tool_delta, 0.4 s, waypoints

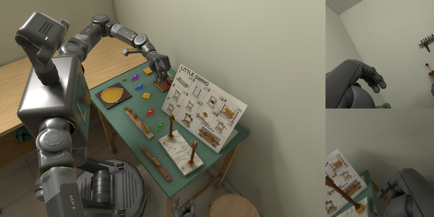R 83 962 321, -1 31 95, 100 -2 2, 15, tips 15 26 124, 15 68 125, 7 44 74, -10 40 66, -22 39 60. L -6 713 746, 32 62 -72, -37 78 50, 26, tips 15 -26 124, 24 -67 126, 6 -67 126, -10 -41 66, -21 -39 60. Base. Camera 1110, 0 77 63, 100 0 0

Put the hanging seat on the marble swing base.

R500500500500500500501t500500500i500500500m500500500r500500500l500500500 L495537443475488544501t500500500i500500500m500500500r500500500l500500500 B500500500
